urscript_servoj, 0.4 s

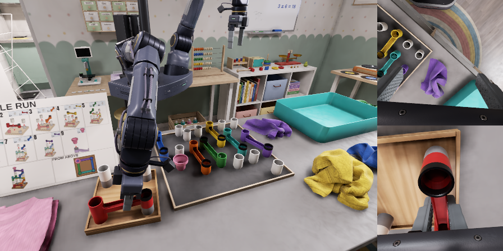R joints 27 72 -49 40 17 63 89, 458 -638 847, -18 -18 -97, 72 -69 0, 20. L joints -27 25 -4 85 -17 80 28, 431 99 1178, 0 0 -100, 0 100 0, 110. Torso joints 591. Base. Camera 795 -842 1298, -48 72 -50, 83 56 1
servoj([0.4682, 1.2596, -0.8571, 0.7021, 0.3005, 1.1047, 1.5480]) # right
rq_move(208) # right
servoj([-0.4746, 0.4348, -0.0652, 1.4885, -0.2899, 1.3883, 0.4934]) # left
rq_move(0) # left
set_torso([0.591])
set_base([0.000, 0.000, 0.0000])

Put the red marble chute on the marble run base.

servoj([0.4613, 1.2587, -0.8613, 0.7160, 0.2989, 1.0864, 1.5516]) # right
rq_move(175) # right
servoj([-0.4745, 0.4353, -0.0652, 1.4875, -0.2897, 1.3890, 0.4931]) # left
set_base([0.000, 0.000, 0.0003])
